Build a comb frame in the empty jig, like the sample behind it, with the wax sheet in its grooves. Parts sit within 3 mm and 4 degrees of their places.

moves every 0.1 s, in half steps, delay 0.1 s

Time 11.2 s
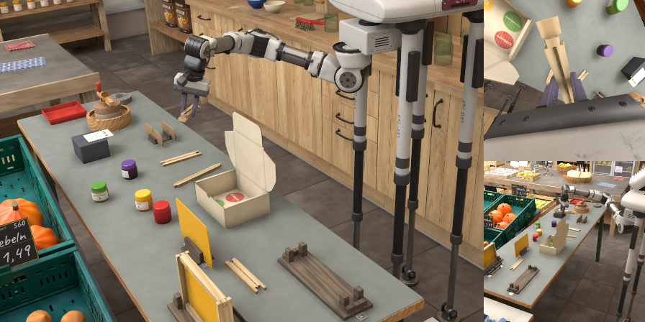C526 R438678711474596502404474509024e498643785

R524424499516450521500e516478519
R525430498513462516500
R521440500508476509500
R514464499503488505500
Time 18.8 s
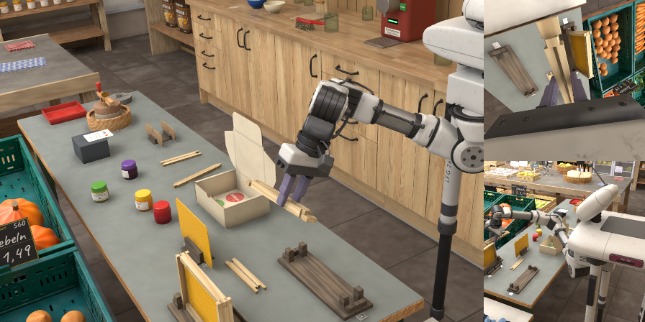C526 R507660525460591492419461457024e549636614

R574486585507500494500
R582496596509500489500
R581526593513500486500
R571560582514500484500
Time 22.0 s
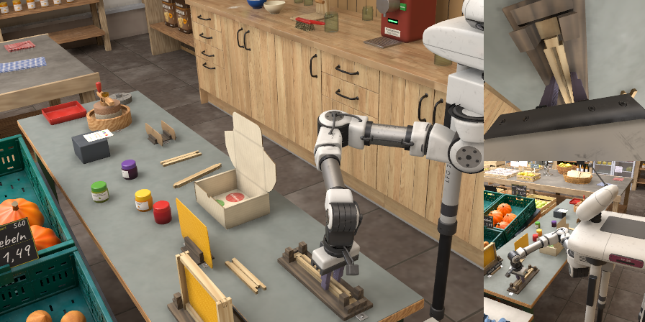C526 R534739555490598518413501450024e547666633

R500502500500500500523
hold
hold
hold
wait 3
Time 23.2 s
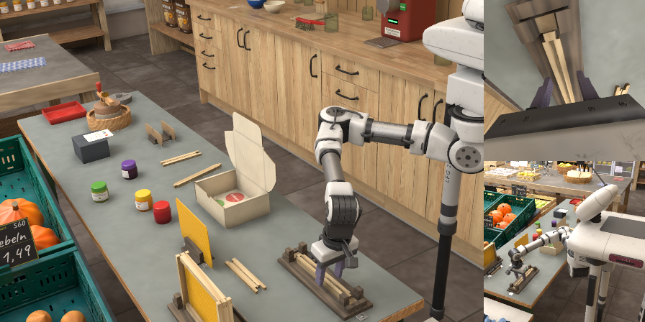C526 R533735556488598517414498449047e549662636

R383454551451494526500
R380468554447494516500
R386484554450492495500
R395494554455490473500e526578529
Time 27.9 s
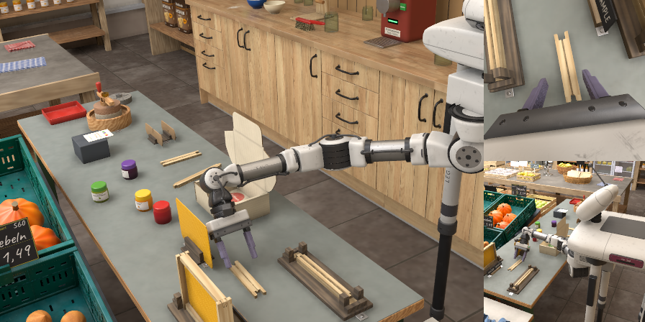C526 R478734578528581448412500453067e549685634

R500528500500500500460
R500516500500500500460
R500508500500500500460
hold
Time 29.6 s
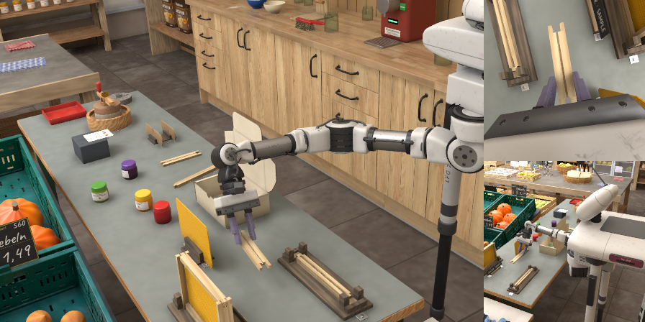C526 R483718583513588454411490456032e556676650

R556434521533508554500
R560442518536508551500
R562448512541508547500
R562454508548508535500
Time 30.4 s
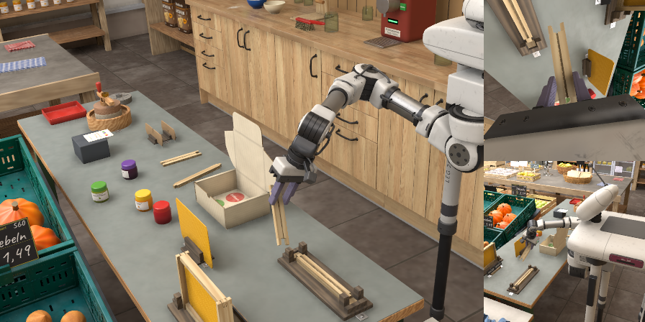C526 R506696590458590511419468450032e573642663

R548498482561512510500e441450397
R539510471564512509500e433454374
R532524468560512503500e431476364
R520538474548512500500e443492378
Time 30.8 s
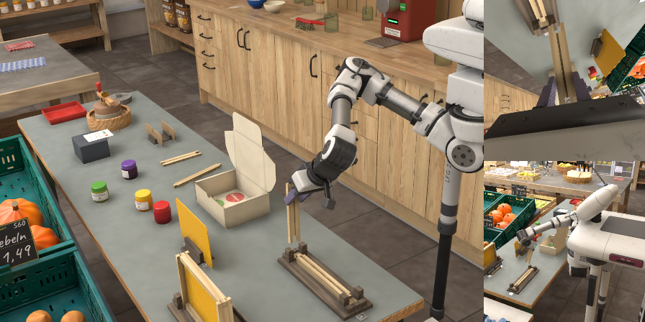C526 R515695587456574550417486447032e562632644

R511544481533508499500e459508410
R504530491516504498500
R502512496
hold
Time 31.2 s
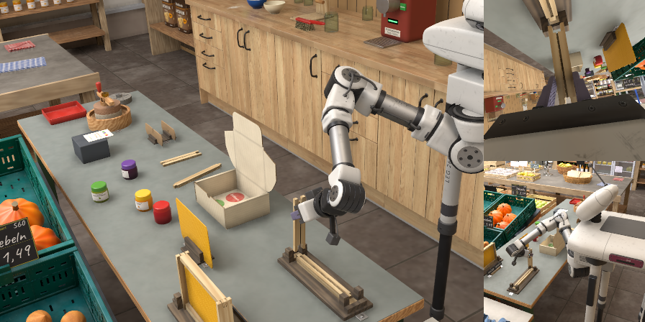C526 R518702583459559570413499450032e553633625

hold
hold
R499510502503500497500
R498516505506498496500
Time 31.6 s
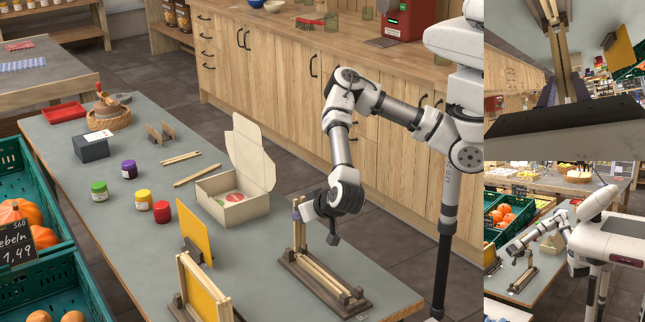C526 R518702583460559570413500450032e553633625

R494520508
R494518508
R498518505
R499516502
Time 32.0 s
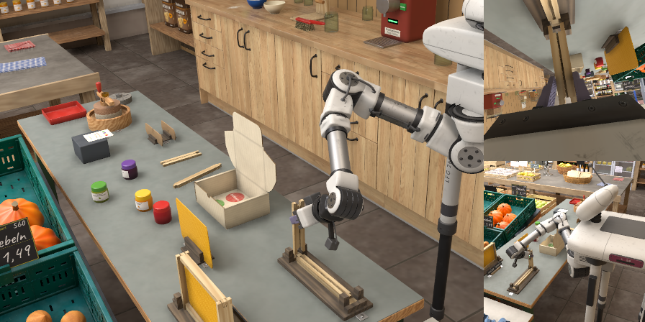C526 R517705584460558571414502449032e552635624

R500514500
R501510498498500499500
R501508498
R501506498498500499500
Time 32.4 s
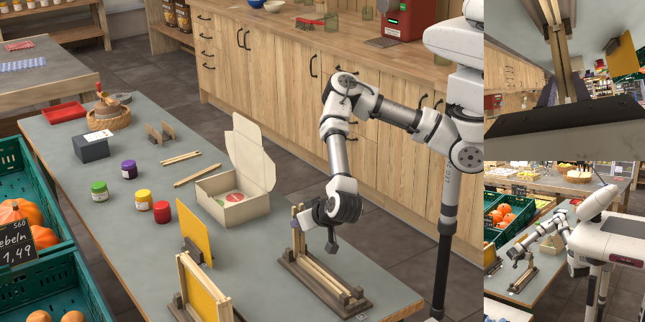C526 R517709584460558571414502449032e551636624

R500510500498500499500
R500512500
R499516502
R499514502
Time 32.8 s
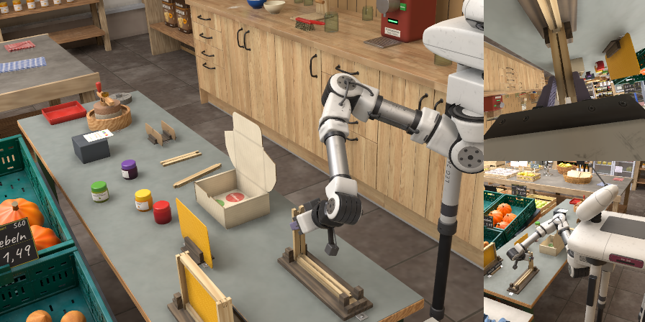C526 R517711584460559570414502449032e551637625

R499510502
hold
hold
R500500500
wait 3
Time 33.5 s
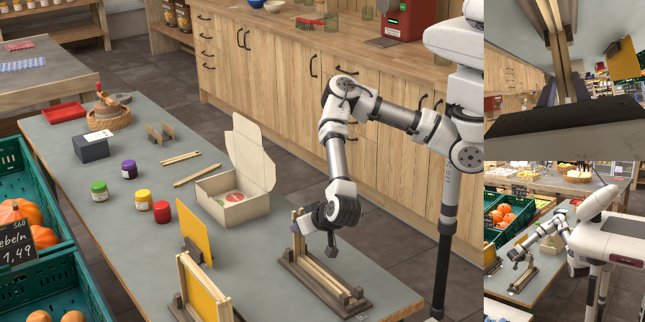C526 R517712585460559570414502449032e551638625

R500500500500500500524
hold
hold
hold
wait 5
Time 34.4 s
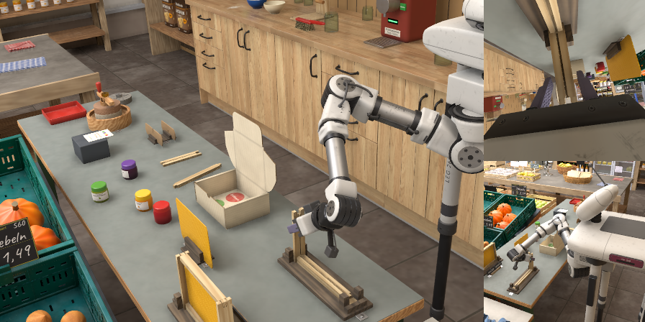C526 R517712585460559570414502449054e551638625

hold
hold
hold
hold
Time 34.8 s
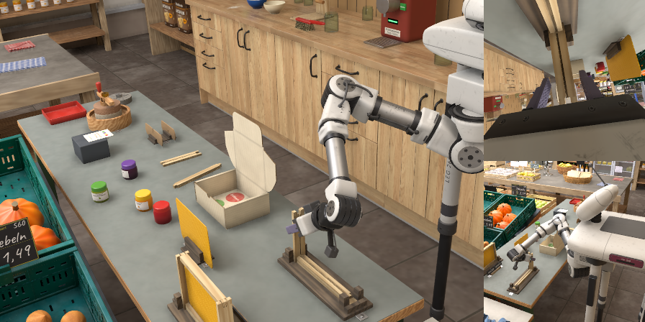C526 R517712585460559570414502449056e551638625

R501496498498500499500
R507470490490500493500
R511438481478502486500
R510408483462502481500
R505398494452504479500
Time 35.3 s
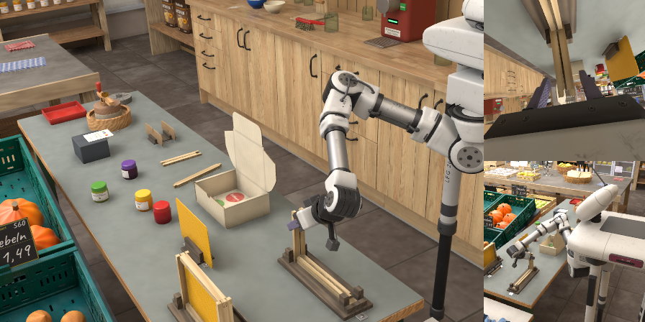C526 R518706582463566566414503449056e553635627

R497412507449516491500e550486585
R490434517450532504503
R485454524456544511500
R483460528459548513500
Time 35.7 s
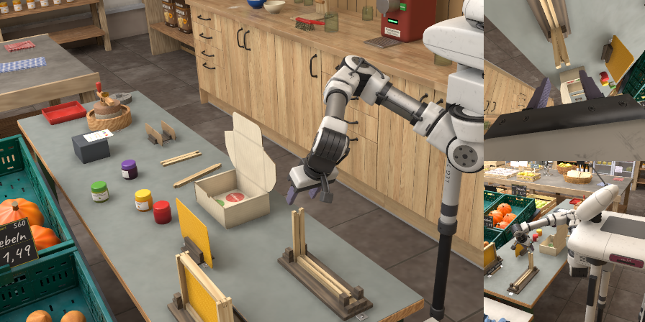C526 R518689583474586543409493459056e562631643

R483466529463550514500
R480470530467552516500
R479474532470554517500
R479474532475554517500
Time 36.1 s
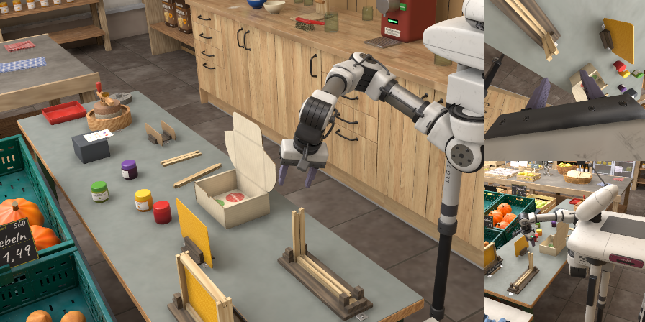C526 R514682588477594527403477496059e569632653

R480476535477554518500
R477476536480556520500e516516527
R477480538480556520500e508532527
R477480536480556520500e509526524
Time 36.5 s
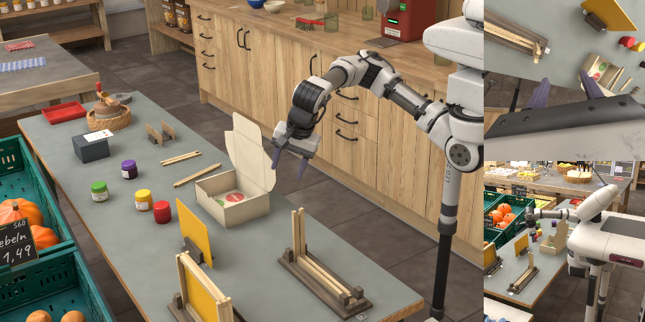C526 R510676595474594520413468537059e574633659

R478480539478556519500
R479478537478556519500
R477478538477556518500
R477478538477556518500
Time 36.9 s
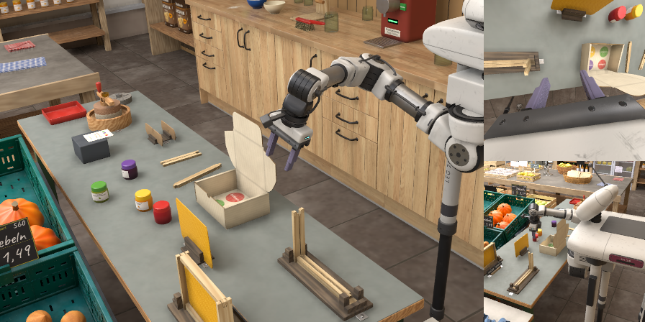C526 R506673602470594517435466568059e577636664

R475478541475556517500
R474476543475556517500
R473474547475556517500
R472472549476552515500
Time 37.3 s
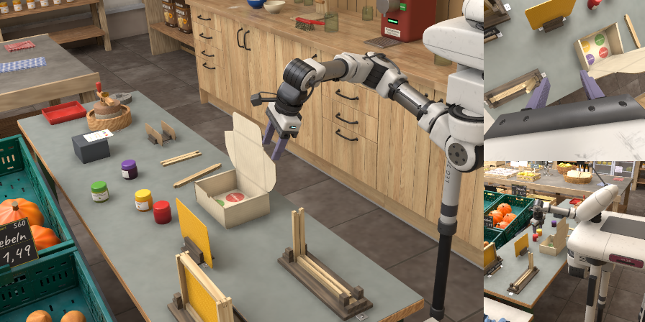C526 R501668611464592514475476594059e581637667

R473474545479544513500
R479478537483532508500
R488488521491518505500
R496496509
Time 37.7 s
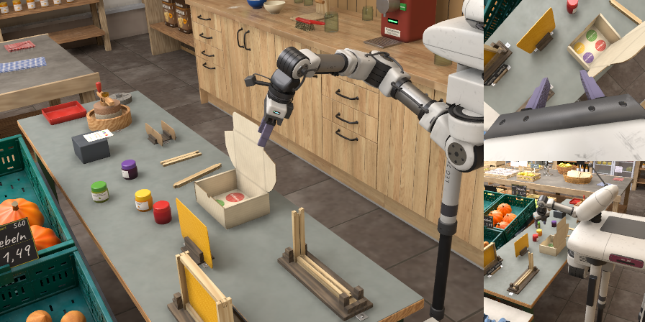C526 R496663619460591512505489599059e584637669

hold
hold
hold
B500497500
B500494500
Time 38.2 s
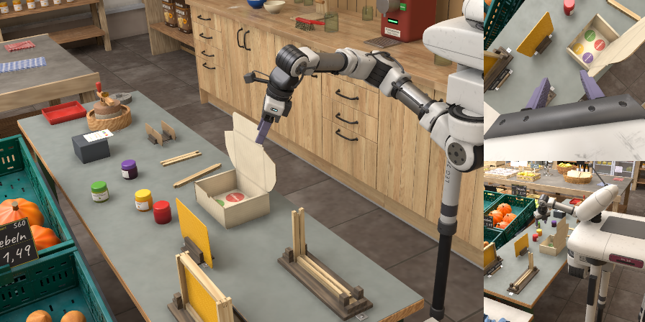C526 R495662621460591512510491599059e585637669

B500491500
B500488500
B501484500
B501481500
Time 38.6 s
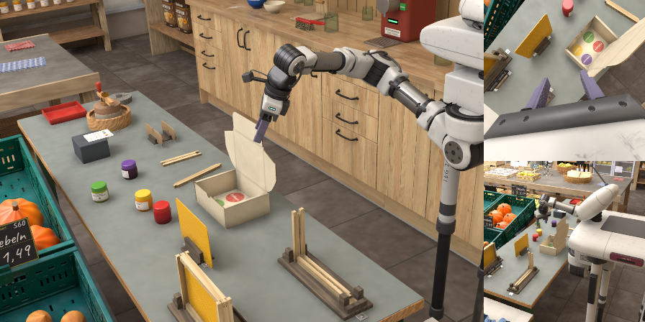C526 R493662623460591512510491599059e583637672

B501478500
B500476500
B501473501
B501470501
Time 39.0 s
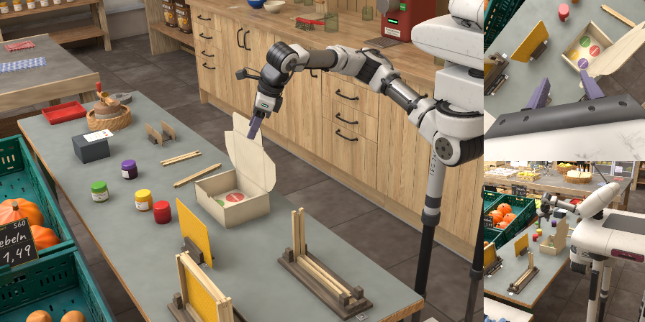C526 R489662631460591512510491599059e578637679

B501467500
B501465500
B501463500
B501461501
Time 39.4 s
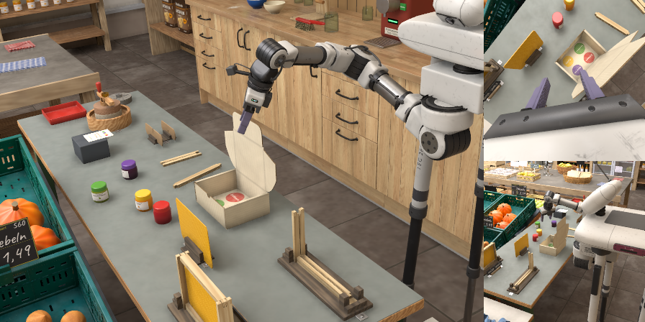C526 R483662640460591512510491599059e572637690

B501459500
B501458500
B501456500
B501454501
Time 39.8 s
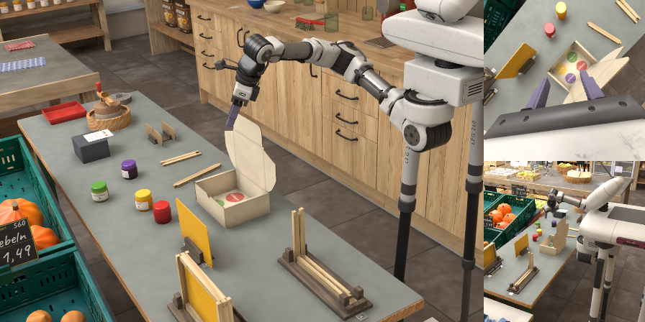C526 R475662653460591512510491599059e563637704

B501453501
B501452500
B501452500
B501451500
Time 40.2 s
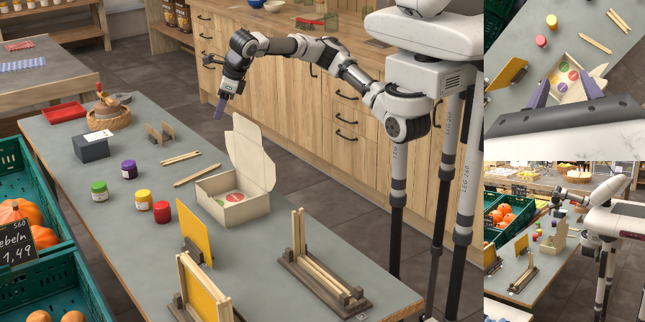C526 R464662671460591512510491599059e553637720

B502451501
B502450500
B502450500
B501451500
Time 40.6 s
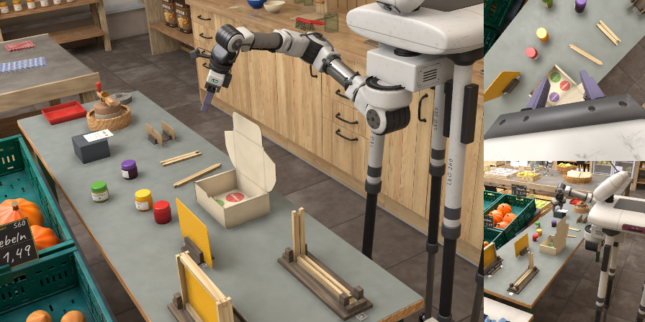C526 R454662687460591512509491599059e543637736

B501451501
B501452501
B501453500
B501455500
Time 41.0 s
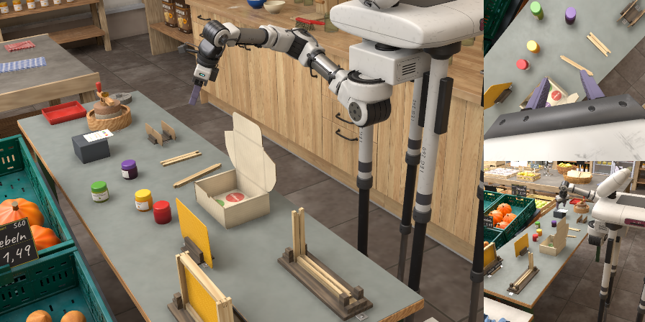C526 R443662704460591512509491599059e533637753

B501456500
B501457501
B501458500
B501460500
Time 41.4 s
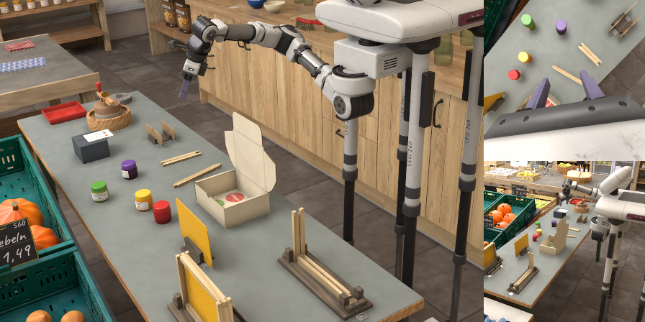C526 R434662719460591512509491599059e523637768

B501463500
B501465501
B501468501
B501470500
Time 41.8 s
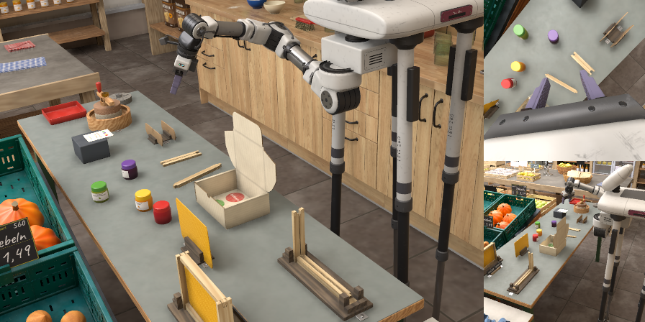C526 R426662732460591512509491599059e515637781

B501473500
B501475500
B501478500
B500481500
